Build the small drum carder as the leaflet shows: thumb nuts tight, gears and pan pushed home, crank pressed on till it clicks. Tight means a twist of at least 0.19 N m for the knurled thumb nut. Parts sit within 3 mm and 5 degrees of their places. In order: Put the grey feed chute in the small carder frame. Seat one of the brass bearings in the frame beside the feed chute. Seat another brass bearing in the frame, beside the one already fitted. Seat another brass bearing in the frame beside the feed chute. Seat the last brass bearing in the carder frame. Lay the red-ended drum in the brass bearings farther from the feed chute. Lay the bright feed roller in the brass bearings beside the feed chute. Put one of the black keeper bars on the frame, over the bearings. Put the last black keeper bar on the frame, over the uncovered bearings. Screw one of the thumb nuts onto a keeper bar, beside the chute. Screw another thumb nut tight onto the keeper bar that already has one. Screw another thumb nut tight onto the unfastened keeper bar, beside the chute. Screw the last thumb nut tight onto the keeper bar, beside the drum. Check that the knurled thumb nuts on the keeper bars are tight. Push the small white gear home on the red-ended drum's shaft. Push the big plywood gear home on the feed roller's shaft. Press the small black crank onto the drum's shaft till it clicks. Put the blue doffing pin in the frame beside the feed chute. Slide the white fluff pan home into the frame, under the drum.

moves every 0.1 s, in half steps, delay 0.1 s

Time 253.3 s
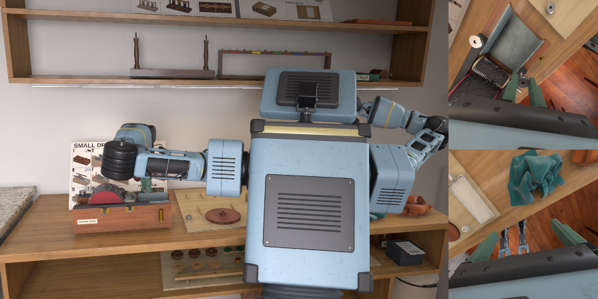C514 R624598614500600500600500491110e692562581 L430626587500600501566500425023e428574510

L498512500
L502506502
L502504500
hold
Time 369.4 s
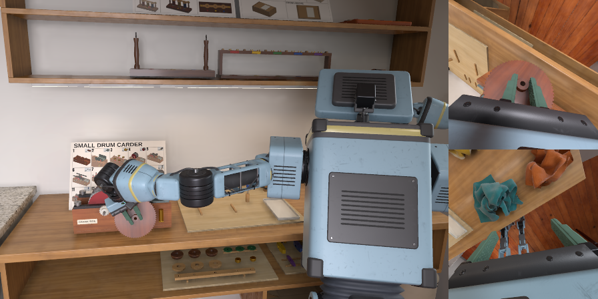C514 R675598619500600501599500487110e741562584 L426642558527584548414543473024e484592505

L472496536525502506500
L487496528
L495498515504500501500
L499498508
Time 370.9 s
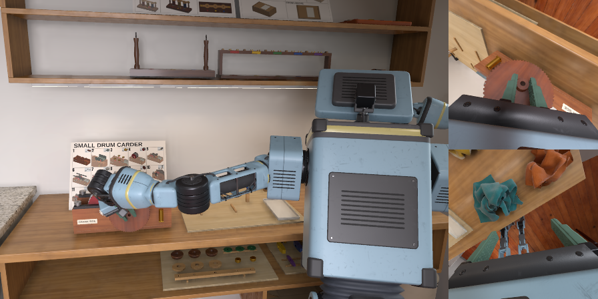C514 R675598620500600500599500487110e741562584 L421643566524576561412543481024e481599511

L498500510
L498498510
L498498510
L498498512
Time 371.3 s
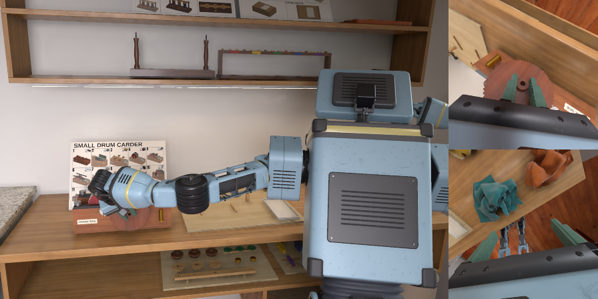C514 R675598620500600500599500487110e741562584 L420643567524576561412543481024e480599512

L498500512
L498500510
L498498510
L498498510
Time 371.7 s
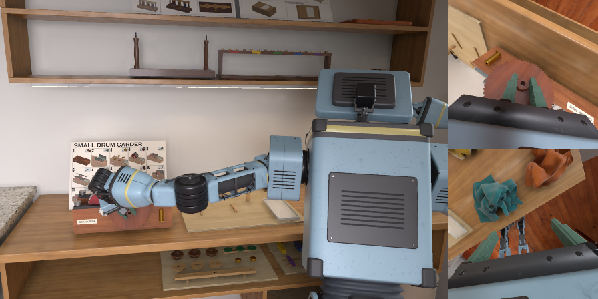C514 R675598620500600500599500487110e741562584 L420643570524576561412543481024e480599513

L498500510
L498500510
L498498512
L498498512
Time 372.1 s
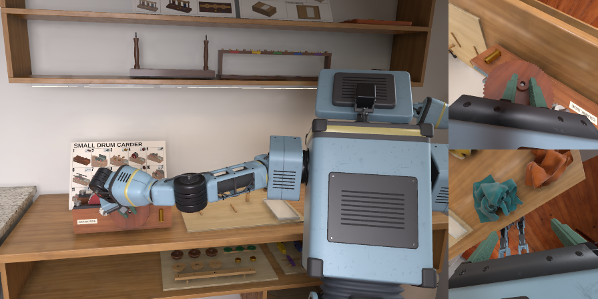C514 R675598620500600500599500487110e741562584 L419643572524576561412543481024e479599515

L498500510
L498500510
L496498510
L496498510
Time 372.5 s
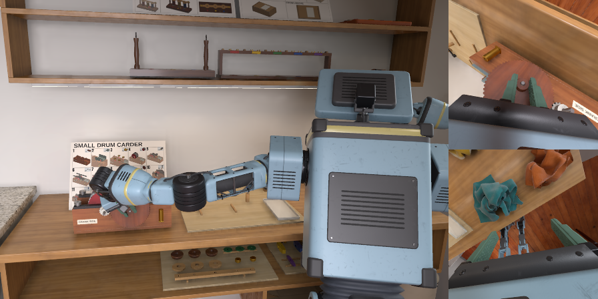C514 R675598620500600500599500487110e741562584 L419643574524576561412543481024e478599516

L498498512
L497498516
L500500500
hold
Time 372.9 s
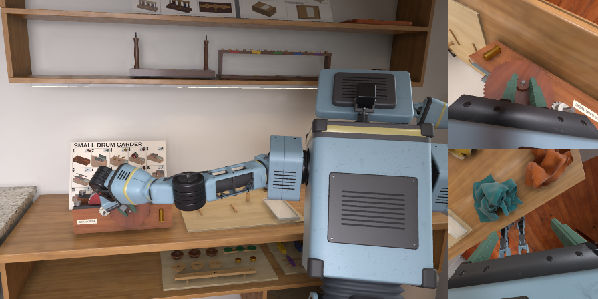C514 R675598619500600501599500487110e741562584 L418642575524576560412543481024e478599517

hold
L500498502500500500500
hold
hold
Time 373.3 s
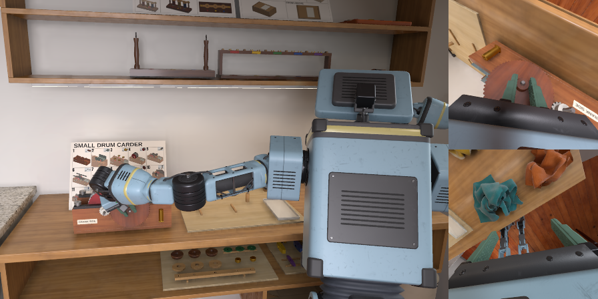C514 R675598619500600501599500487110e741562584 L418642575524576560412543481024e478599517

L500500502502500500514
L500500502502500500513
hold
hold
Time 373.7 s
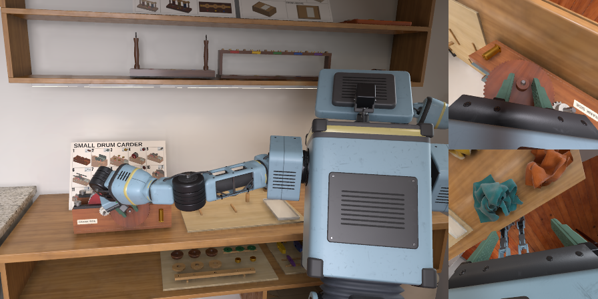C514 R675598620500600500599500487110e741562584 L418642575524576561412543481037e478599517

hold
hold
hold
hold
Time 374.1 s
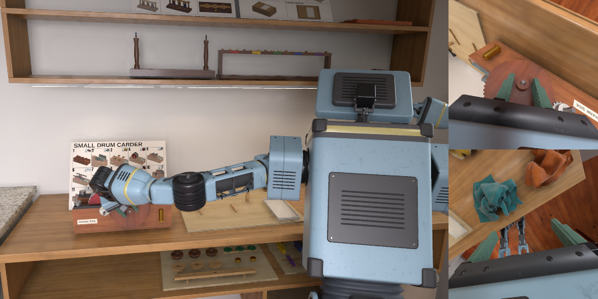C514 R675598619500600500599500487110e741562584 L418642575524575561412543481037e478599517

L500490478
L501476458
L509454457495500503500
L523434472491500505500
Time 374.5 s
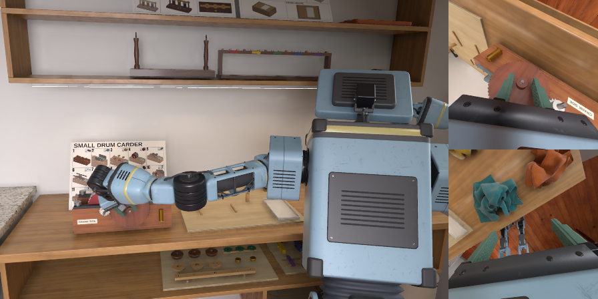C514 R675598620500600500599500487110e741562584 L418640571524576561412543481037e479598515

L545420500489502504500
L562418527487502506500
L576442556487502506500
L582470577489502504500
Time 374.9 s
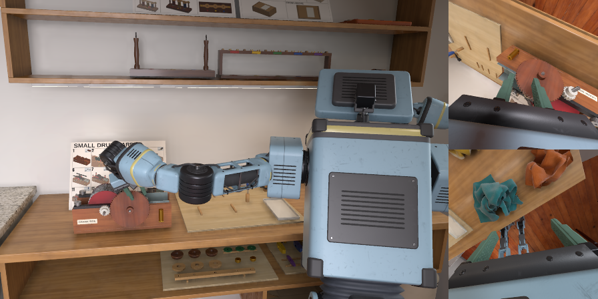C514 R675598619500600500599500487110e741562584 L429622571520583553410536478037e484589506

L582494589493502503500
L581512595495502503500
L579524597496502501500
L577528596496502501500
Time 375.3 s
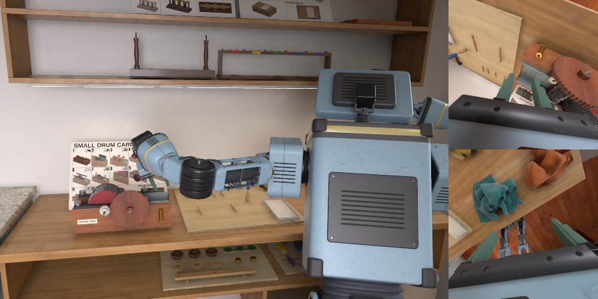C514 R675598619500600500599500487110e741562584 L447622591518586547408532477037e484585504

L577528596
L577528596498500502500
L577530595495500503500
L577530595495502503500
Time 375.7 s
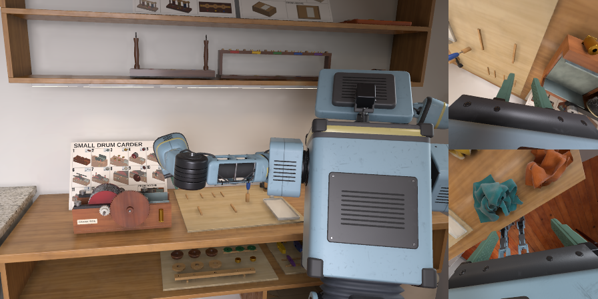C514 R675598619500600500599500487110e741562584 L462627609517588545408530476037e479582513

L577526595496502501500e465502583
L577524595493500503500
L577520593493500503500
L580518591493502503500
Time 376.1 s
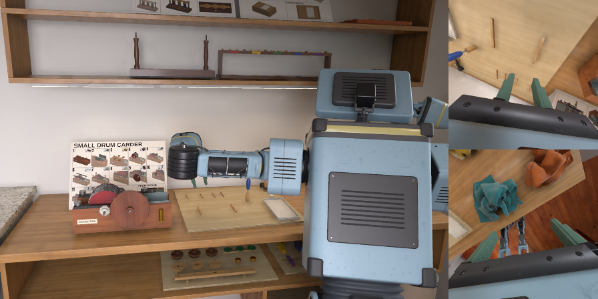C514 R675598619500600500599500487110e741562584 L481633633515591539407526475037e472581532

L581516593493502505500
L583514594491502507500
L583510594491502507500
L582508591491502505500
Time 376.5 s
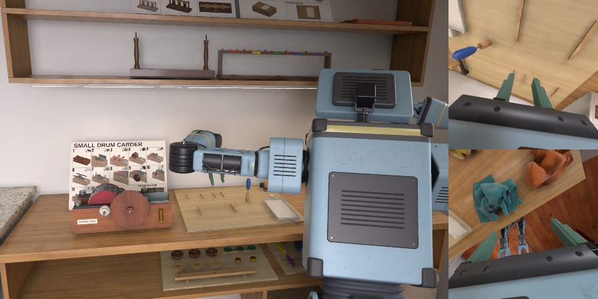C514 R675598619500600500599500487110e741562584 L499637653512594533405521475037e469584559

L582506589491500507500
L584504590491500507500
L584504590489502506500e559518626
L584506590488502508500
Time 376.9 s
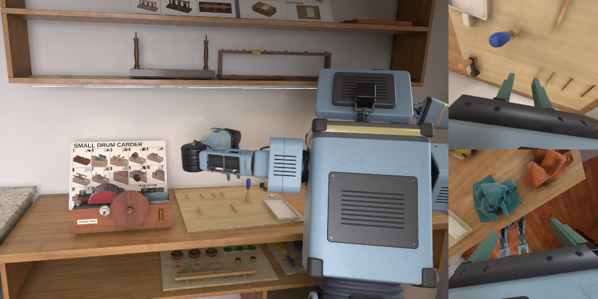C514 R675598620500600501599500487110e741562584 L517638673508596525405515474037e476592588

L584506590488502508500
L586510588488502508500
L584514588488502508500
L583520583488502508500
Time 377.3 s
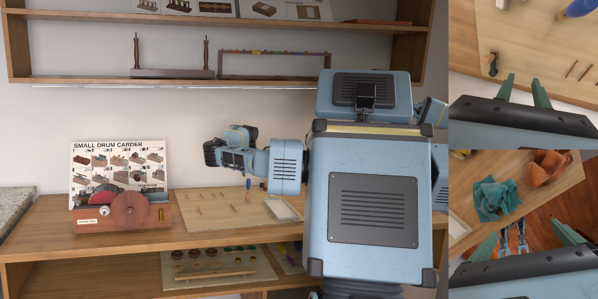C514 R675598620500600501599500487110e741562584 L535640693503599515404507474037e495594614

L572530575491502507500
L562538565493502507500
L543546546495502505500
L526548527
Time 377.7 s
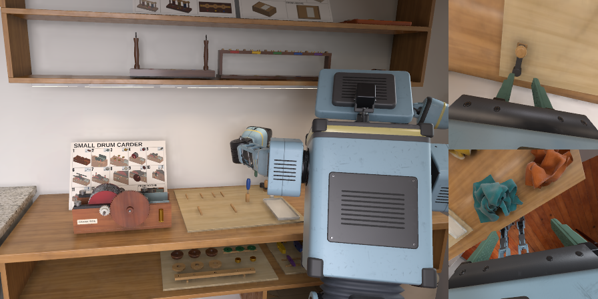C514 R675598620500600500599500487110e741562584 L551646708499600507403500475037e522595631

L508538512500500502500
L501518506
hold
L498502500
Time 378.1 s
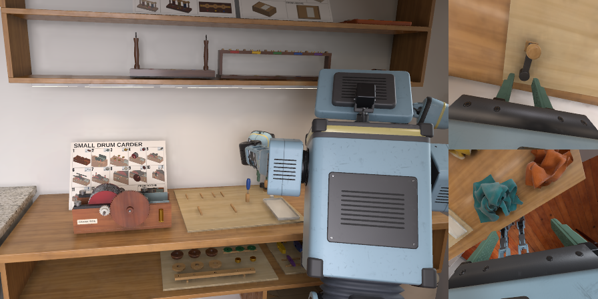C514 R675598620500600500599500487110e741562584 L553653711498600506403499475037e532598634

hold
hold
hold
L498514500500500498500e494500497
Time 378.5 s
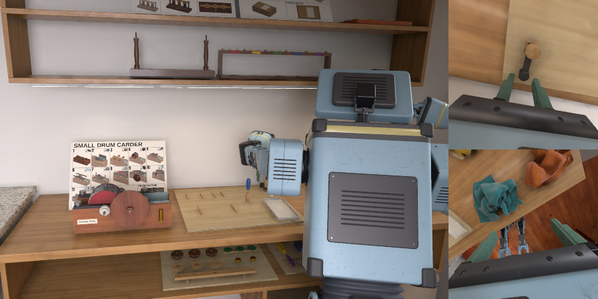C514 R675598620500600500599500487110e741562584 L553653711498600506403499475037e532598634

L496528497
L496534497
L500532498
L502520500
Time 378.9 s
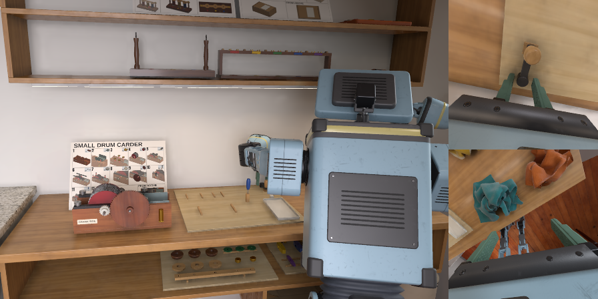C514 R675598620500600500599500487110e741562584 L552659711498600506403500475037e531599633

hold
hold
L500500500502500500463
hold
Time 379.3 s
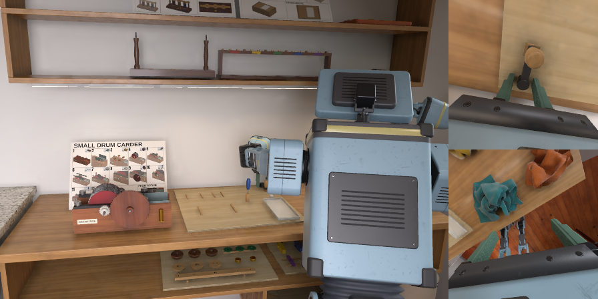C514 R675598619500600500599500487110e741562584 L552660711498600507403500475037e532601633

hold
L500500500
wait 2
L500482500
L498464498
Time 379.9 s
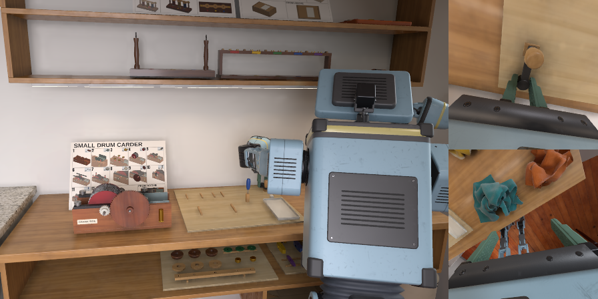C514 R675598620500600500599500487110e741562584 L552660711498600507403500475023e531601633

L490462488
L478470476
L462478459498500498500
L451482445
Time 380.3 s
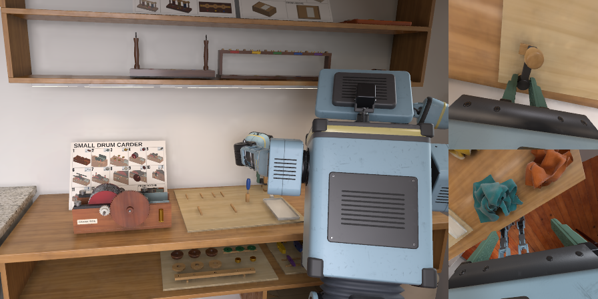C514 R675598620500600500599500487110e741562584 L550653708498600508403500475023e524598632

L445490440e414494457
L451492443
L463494457
L475498471
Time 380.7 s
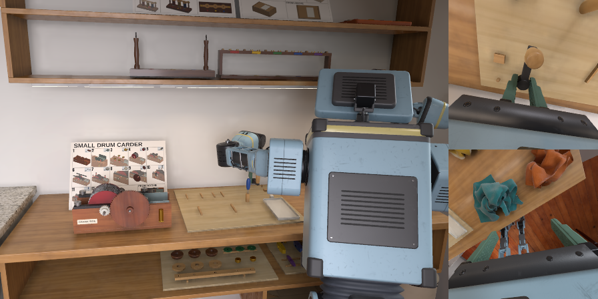C514 R675598619500600501599500487110e741562584 L540650697499600508403501475023e506597623

L488498486
hold
hold
L500500500
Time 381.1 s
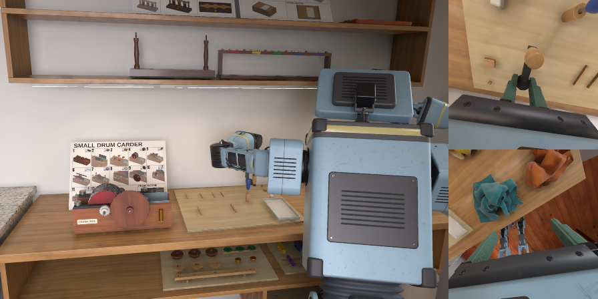C514 R675598620500600500599500487110e741562584 L536650692499600507403501475023e502597620

B500500501
B499503510
B497509527
B494515544
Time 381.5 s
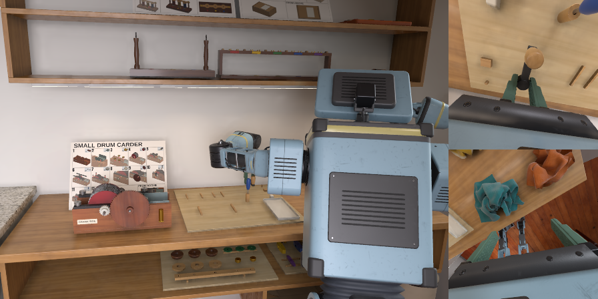C514 R673598621500600500599501489110e740562585 L532650690498600507404500473023e500597618

B492520556
B492522560
B492521559
B493517551
